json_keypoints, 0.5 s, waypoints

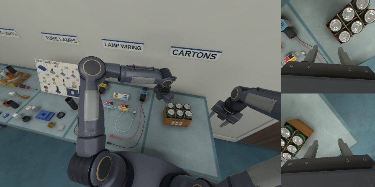R 428 -315 227, 0 0 -100, -59 -80 0, 58. L 488 -12 224, 11 -9 -99, -59 -80 0, 58. Base. Camera 48 19 799, 62 16 -77, 25 -97 0
{"right": {"points": [427.5, -314.9, 347.2, 450.8, -283.7, 227.2, 404.6, -346.4, 227.2]}, "left": {"points": [473.9, -0.6, 342.7, 464.6, -42.8, 224.1, 510.7, 19.7, 223.8]}, "base": [0.0, 0.0, 0.000]}

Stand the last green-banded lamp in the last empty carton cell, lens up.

{"right": {"points": [427.2, -314.4, 347.6, 450.6, -283.3, 227.6, 404.3, -346.0, 227.6]}, "left": {"points": [486.7, 77.2, 346.3, 477.3, 35.3, 227.7, 523.4, 97.8, 227.4]}, "base": [0.1, 0.1, 0.000]}
